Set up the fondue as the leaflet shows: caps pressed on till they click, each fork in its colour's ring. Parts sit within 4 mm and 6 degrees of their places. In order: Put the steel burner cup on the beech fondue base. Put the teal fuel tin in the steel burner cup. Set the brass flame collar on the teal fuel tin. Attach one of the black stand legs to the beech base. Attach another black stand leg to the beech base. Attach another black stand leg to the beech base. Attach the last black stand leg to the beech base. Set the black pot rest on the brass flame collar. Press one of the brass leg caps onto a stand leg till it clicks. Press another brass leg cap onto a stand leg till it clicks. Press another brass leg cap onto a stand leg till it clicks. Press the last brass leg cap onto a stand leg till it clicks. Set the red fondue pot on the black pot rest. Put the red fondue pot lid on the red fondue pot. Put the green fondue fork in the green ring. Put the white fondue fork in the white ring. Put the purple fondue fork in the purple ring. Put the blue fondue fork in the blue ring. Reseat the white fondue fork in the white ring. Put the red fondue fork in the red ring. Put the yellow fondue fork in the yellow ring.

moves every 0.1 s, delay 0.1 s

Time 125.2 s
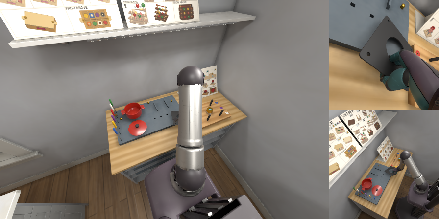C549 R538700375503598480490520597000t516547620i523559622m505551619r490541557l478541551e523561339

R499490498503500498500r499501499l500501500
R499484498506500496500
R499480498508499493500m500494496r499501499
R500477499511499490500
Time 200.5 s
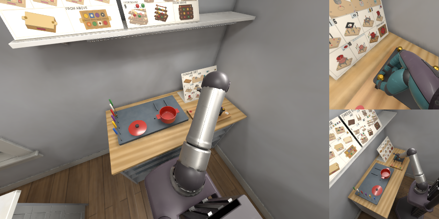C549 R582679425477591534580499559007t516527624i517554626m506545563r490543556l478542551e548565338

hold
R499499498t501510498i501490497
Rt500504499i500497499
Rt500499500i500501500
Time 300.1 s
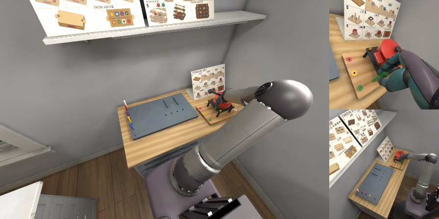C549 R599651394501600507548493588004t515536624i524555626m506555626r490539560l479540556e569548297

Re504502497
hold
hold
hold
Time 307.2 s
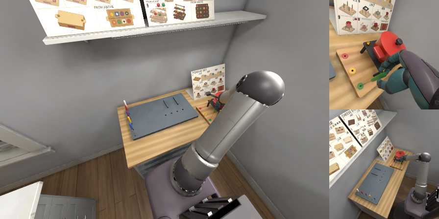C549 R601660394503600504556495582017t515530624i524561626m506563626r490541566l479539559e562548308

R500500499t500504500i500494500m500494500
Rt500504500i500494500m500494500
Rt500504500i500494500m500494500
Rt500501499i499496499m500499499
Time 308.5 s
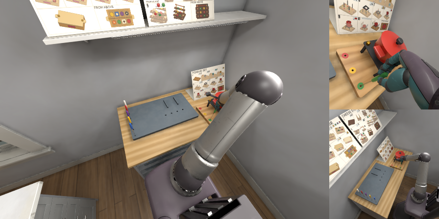C549 R601661394503600504556495582004t516535624i524554625m506556625r490539561l479539555e562548309

Rr500499498
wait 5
R499493499
R499486499
R500480499
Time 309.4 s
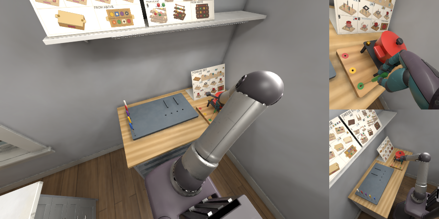C549 R601660394503600504556495582004t516535624i523553626m506556625r490538560l479539555e562548309

R500478498
R499478498501500500500
R497480497502501499500
R496490497503502497500
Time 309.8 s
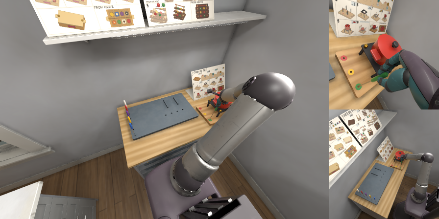C549 R601653394503600504557494582004t516535624i523553626m506556626r490538560l479539555e563547304

R494499496504503496500e467491516
R494503497e470493517
Re481496510
hold
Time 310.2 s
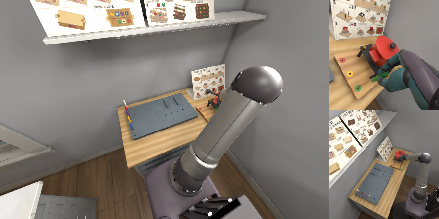C549 R600653393507599508558490581004t516535624i523553626m506556626r490538560l479539555e556544306

R500499498
hold
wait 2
R501501498
R502502496
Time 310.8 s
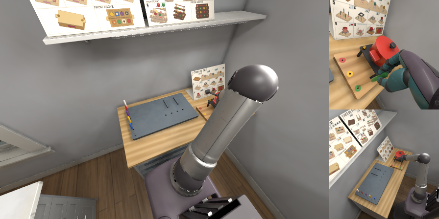C549 R600652393507599508558489580004t516535624i523553626m506556626r490538560l479539555e553543307

R503503495
R503504495
R502505497
R500505498
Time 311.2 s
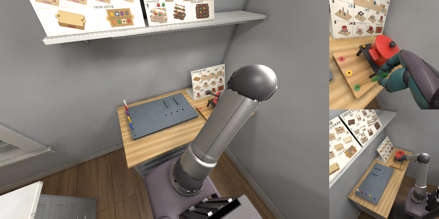C549 R601653392507599508558489580004t516535624i523553626m506556626r490538560l479539555e553544308

R500505498
R499505499
R499506499
R499506500500500499500
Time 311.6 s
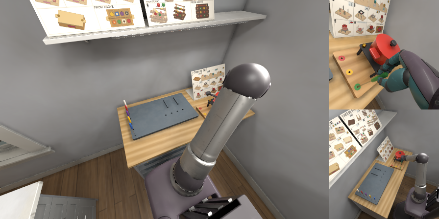C549 R601655392507599508558489580004t516535624i523553626m506556626r490538560l479539555e551544311

R498506501e471505526
R498505502500500498500e469506526
R497505503e473507523
R498504503500500498500e478507519
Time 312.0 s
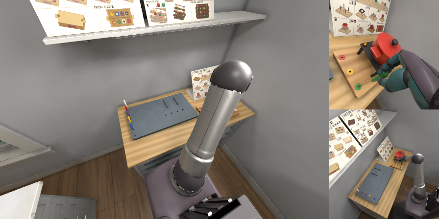C549 R601658392508599508558489581004t516535624i523553626m506556626r490538560l479539555e543545318

R499505502
R499505501
R500505500
R500505499
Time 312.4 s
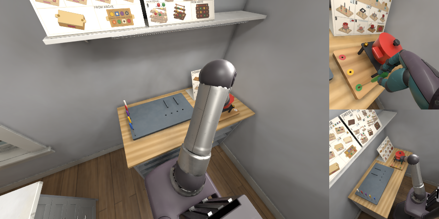C549 R600659393510599508558488581004t516535624i523554626m506556626r490538560l479539555e538548323

R500504499
R500503499
hold
R500499499
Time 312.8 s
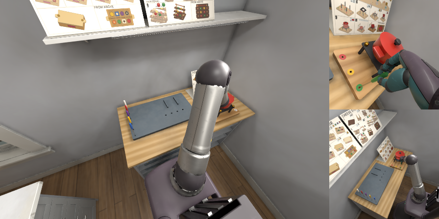C549 R600661393510599508558488581004t516536624i523554626m506556626r490538560l479539555e536549325

hold
hold
hold
hold
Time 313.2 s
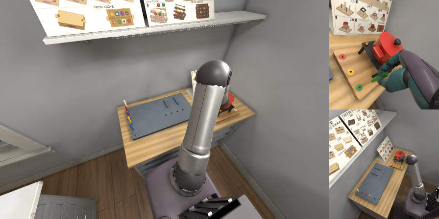C549 R600661393510599508558488581004t516536624i523554626m506556626r490538560l479539555e536549325

hold
Rt500501500i500502500m500503500r500500499
Rt500501500m501503500
Rt500501500i499503500
Rt500501500i499503500m501503500
R499499498
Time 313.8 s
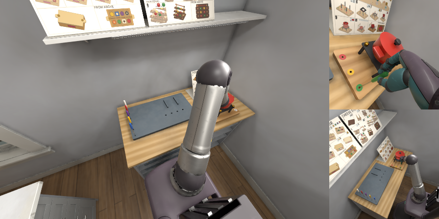C549 R600661393510599508558488581007t516535624i523556626m507559626r490538559l479539555e537549325

Ri500502500m501503500
Rt500500499i501502500m500503500
Ri501502500
Rt500499500i500502500m499503500
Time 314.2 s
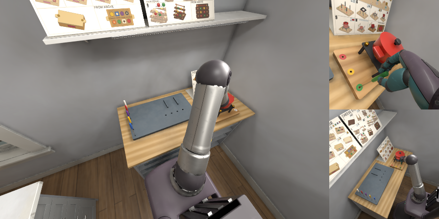C549 R600661393510599508558488581010t516536624i523559626m507563626r490538559l479539555e536549325

Ri499503500
Rm499503500
Ri499503500
Ri499503500m499503500
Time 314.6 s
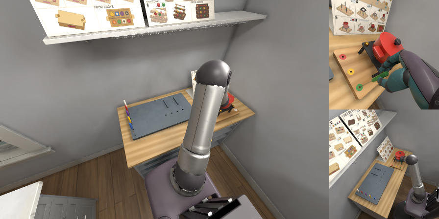C549 R600661393510599508558488581014t516535624i523562626m506566626r490538559l479539555e536549325

hold
Rt499494500i499503499m499503499
Rt499493501i499503500
Rt499493501m499503500
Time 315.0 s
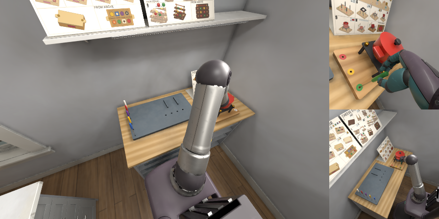C549 R600661393510599508558488581020t516532624i521565625m505569625r490538559l479539555e536549325

Rt499493500i500503500m499504500
Rt499494500
Rt500494500i500502500m499504500
Rt500495500i500503500
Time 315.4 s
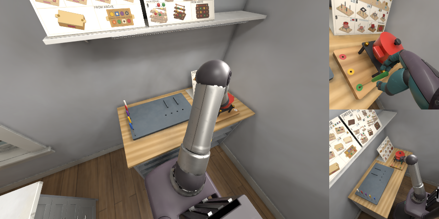C549 R600661393510599508558488581032t514524624i521569625m504573625r490538559l479539555e536549325

Ri500504500m500501500
hold
Ri500504500
hold
hold
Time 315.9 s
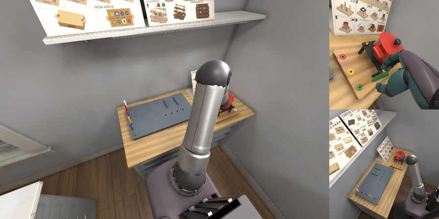C549 R600661393510599508558488581039t514520624i521574625m504575625r490538559l479539555e536549325

hold
R500492499t501506500i503496500m502495500r500502507l500500505
R500485498
R500476499i502496500e543482454
R500470499i500495500m501495500
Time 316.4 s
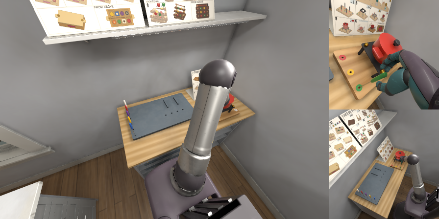C549 R600658393510599508558488581031t515525624i524571625m506571625r490539565l478539559e538547322

R501468499t500502500i500499500m500499500
R501475499t500506498i500497499m500497499r500501498l501500499
Rt500501500i500499500m500499500r500501500l501500500
R498495500500500500500t500504499i500497500m500497500r500500499l500500499
